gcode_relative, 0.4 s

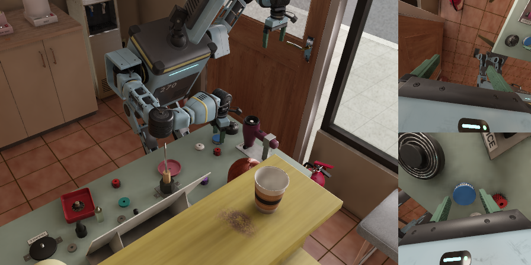R 413 13 835, 0 -1 -100, 94 -33 1, 67. L 327 425 1156, 0 0 -100, 0 -100 0, 110. Base. Camera 1335 -890 1900, -59 50 -63, 64 77 2

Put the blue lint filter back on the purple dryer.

T1 G91 G1 X0.3 Y0.0 Z-12.8 A0.1 B0.5 C0.0 S66.8
